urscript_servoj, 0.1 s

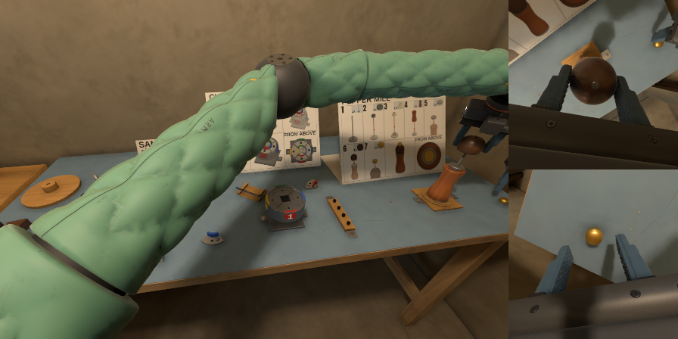R joints 66 67 -58 83 -101 99 38, 799 -661 900, 0 -1 -100, 42 91 -1, 55. L joints 102 -16 -91 63 -95 79 -125, 778 -461 1055, 31 -15 -94, -42 -91 0, 53. Torso joints 579. Base. Head 12 36. Camera 149 9 1354, 79 17 -59, 21 -98 -1
servoj([1.1583, 1.1670, -1.0108, 1.4526, -1.7642, 1.7222, 0.6613]) # right
rq_move(128) # right
servoj([1.7852, -0.2727, -1.5824, 1.1026, -1.6495, 1.3868, -2.1767]) # left
rq_move(133) # left
set_torso([0.579])
set_base([0.000, 0.000, 0.0000])
set_head([0.2072, 0.6233])

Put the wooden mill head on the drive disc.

servoj([1.7812, -0.2715, -1.5863, 1.1072, -1.6530, 1.3826, -2.1724]) # left
rq_move(156) # left
set_base([0.000, 0.000, 0.0001])
